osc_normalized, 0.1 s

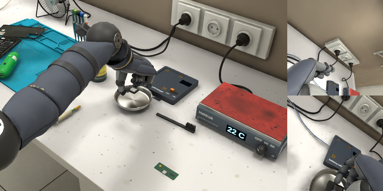R 607 139 37, -4 4 -100, 77 63 -1, 6, tips 18 32 107, 18 60 108, 6 45 63, -10 43 56, -22 42 51. L 441 393 239, 67 -75 2, -69 -60 41, 96, tips 15 12 123, 21 -106 124, 4 -106 125, -13 -107 122, -28 -104 102. Camera 564 -576 568, 8 79 -61, 100 -9 2

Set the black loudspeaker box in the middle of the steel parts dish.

[0.000, 0.000, 0.000, 0.000, 0.000, 0.000, 1.00, 0.000, 0.000, 0.000, 0.000, 0.000, 0.000, 0.000, 0.000, 0.000, 0.000, 0.000, 0.000, 0.000, 0.000, 0.000, 0.000, 0.000, 0.000, 0.000, 0.000, 0.000, -1.00, 0.000, 0.000, 0.000, 0.000, 0.000, 0.000, 0.000, 0.000, 0.000, 0.000, 0.000, 0.000, 0.000, 0.000, 0.000]
